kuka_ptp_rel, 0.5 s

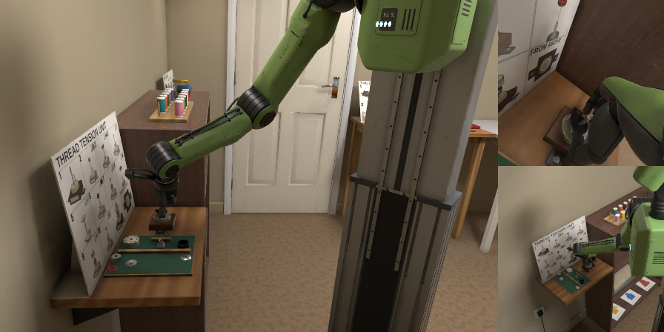R joints 2 31 68 -92 123, 308 -503 38, 0 -1 -100, -64 -76 1, 21, tips 17 22 107, 16 73 108, 7 43 74, -10 40 66. Torso joints 887. Base. Camera 848 272 516, -71 -61 -34, -66 75 4

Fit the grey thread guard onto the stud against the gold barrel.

PTP_REL {A1 0.12, A2 0.00, A3 -0.43, A4 0.33, A5 -0.05}
GRIP(12.2)
SET_thumb({thumb_x 0.0, thumb_y 4.9, thumb_z 0.0})
SET_index({index_x 0.9, index_y -8.7, index_z 0.1})
